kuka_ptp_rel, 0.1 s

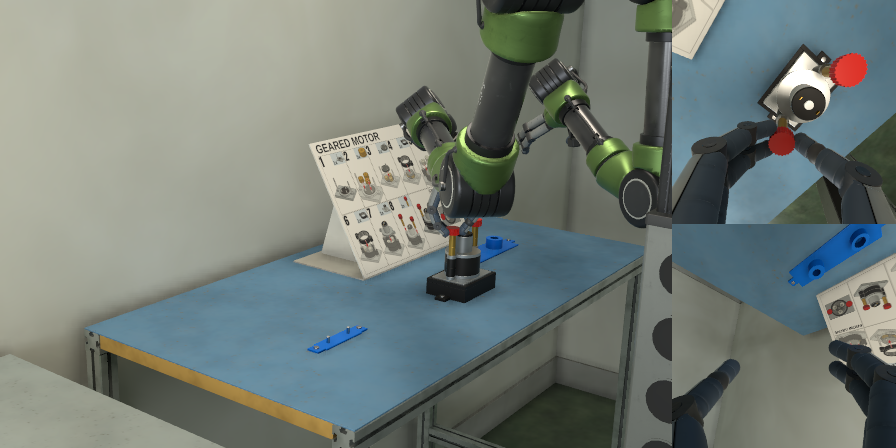R joints 25 -11 134 -51 -85 -76, 411 -500 262, 56 -47 -68, 60 80 -7, 89, tips 0 -54 145, 12 53 147, -12 53 147. L joints -40 23 83 42 -111 90, 422 -160 139, 0 0 -100, -81 -58 0, 16, tips 0 17 144, 12 -16 146, -12 -16 146. Torso joints 740. Base. Camera -541 1368 646, 61 -74 -27, -77 -64 1

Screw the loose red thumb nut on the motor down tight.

R: GRIP(89.9)
L: PTP_REL {A1 0.12, A2 -1.84, A3 2.89, A4 -0.55, A5 5.20, A6 7.17}
L: GRIP(18.8)
L: SET_thumb({thumb_x 0.0, thumb_y 1.3, thumb_z 0.0})
L: SET_index({index_x 0.0, index_y -1.4, index_z 0.1})
L: SET_middle({middle_x 0.0, middle_y -1.4, middle_z 0.1})
